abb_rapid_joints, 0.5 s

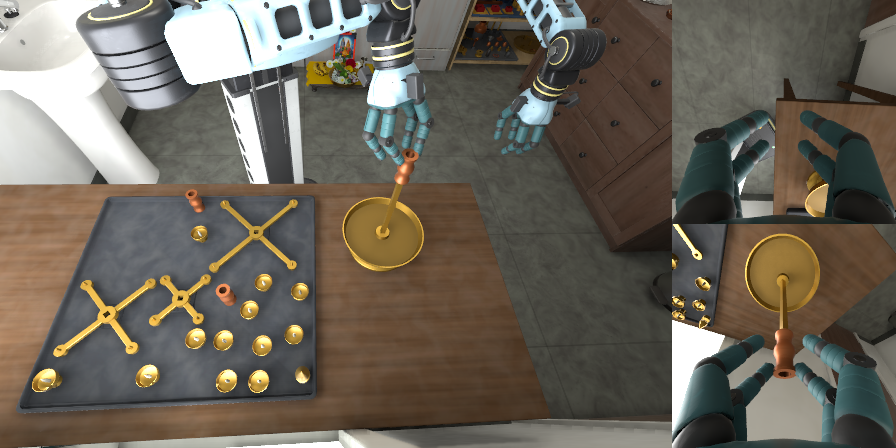R joints 100 16 -87 103 75 -91 -3, 476 21 310, 44 1 -90, 0 100 1, 39, tips 19 -28 131, 19 28 131, -19 19 133, -19 -18 133. L joints 98 65 -107 89 -86 80 -5, 502 380 178, 0 0 -100, 88 -47 0, 32, tips 19 24 131, 19 -24 131, -19 -24 131, -19 24 131. Torso joints 730. Base. Camera 730 -297 686, -42 32 -85, 54 84 5
T_ROB_R: MoveAbsJ [100.1,15.9,-87.1,103.1,74.8,-91.5,-3.0], vmax, fine, tool0;
T_ROB_R: g_MoveTo 39.3;
T_ROB_R: Set_thumb [18.7,-27.9,131.2];
T_ROB_R: Set_index [18.6,27.6,131.2];
T_ROB_R: Set_middle [-18.6,19.0,133.0];
T_ROB_R: Set_ring [-18.6,-18.5,133.0];
T_ROB_L: MoveAbsJ [98.1,64.6,-107.2,88.8,-86.2,79.9,-4.6], vmax, fine, tool0;
T_ROB_L: g_MoveTo 32.0;
T_ROB_L: Set_thumb [18.8,24.2,131.3];
T_ROB_L: Set_index [18.6,-24.0,130.7];
T_ROB_L: Set_middle [-18.6,-24.5,130.8];
T_ROB_L: Set_ring [-18.6,24.2,131.0];
Set_torso [730.0];
Set_base [0.0,0.0,0.0];

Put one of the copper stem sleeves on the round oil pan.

T_ROB_R: MoveAbsJ [89.8,15.1,-99.5,103.6,61.3,-80.8,3.2], vmax, fine, tool0;
T_ROB_R: g_MoveTo 39.6;
T_ROB_R: Set_index [18.6,28.2,131.2];
T_ROB_R: Set_middle [-18.6,6.7,129.6];
T_ROB_R: Set_ring [-18.6,-6.5,129.6];
T_ROB_L: MoveAbsJ [98.0,64.6,-107.2,88.7,-86.3,79.8,-4.6], vmax, fine, tool0;
T_ROB_L: g_MoveTo 32.1;
T_ROB_L: Set_index [18.6,-24.9,130.6];
T_ROB_L: Set_middle [-18.6,-24.4,130.7];
T_ROB_L: Set_ring [-18.6,24.7,130.9];
